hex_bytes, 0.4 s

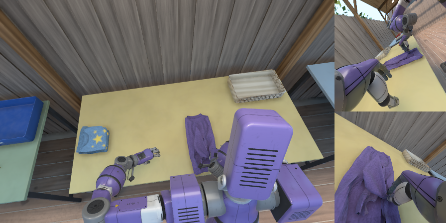R 214 1127 293, 1 100 4, 30 -4 95, 0, tips 13 48 123, 21 56 127, 3 47 123, -13 51 122. L -145 1060 275, 27 95 15, -81 31 -50, 57, tips 15 -11 124, 21 -83 125, 4 -83 125, -12 -83 121. Base. Camera 1943, -5 87 49, 100 6 0

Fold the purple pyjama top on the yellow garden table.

800800800800800800B3E7F271382B8078AD80A81389680F7FA8827F8800800800800800800685800800800800800800800800800800800800800800800
